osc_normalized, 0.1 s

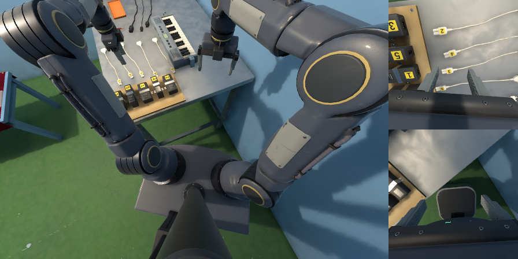R 445 7 176, 0 0 -100, 0 -100 0, 110. L 503 452 116, 0 0 -100, 91 41 0, 57. Camera 27 12 571, 35 7 -93, 19 -98 0

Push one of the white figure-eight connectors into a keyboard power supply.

[0.000, 0.000, 0.000, 0.000, 0.000, 0.000, -1.00, 0.001, 0.018, -0.070, -0.001, 0.000, -0.261, 0.38]
